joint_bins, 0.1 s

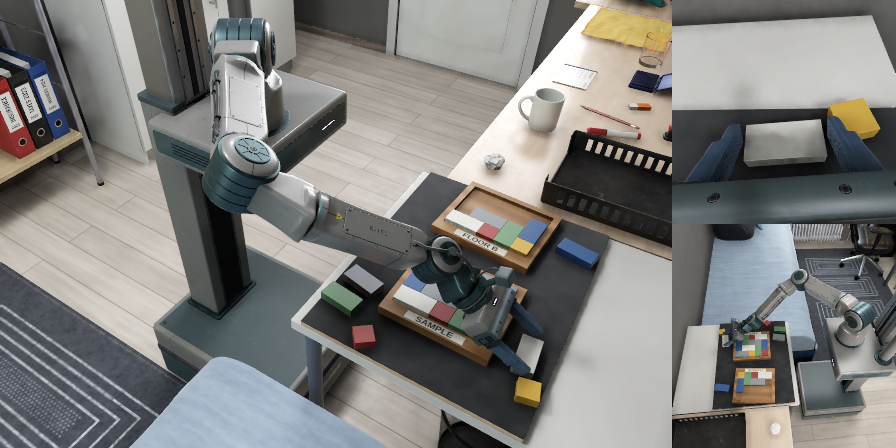R joints 56 91 62 91 -157 27 -98, 754 -126 44, 81 8 -58, 9 -100 -1, 78. Torso joints 561. Base. Camera 797 -791 852, -41 62 -67, 84 55 0

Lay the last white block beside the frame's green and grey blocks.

128 128 128 128 128 128 128 165 128 128 128 128
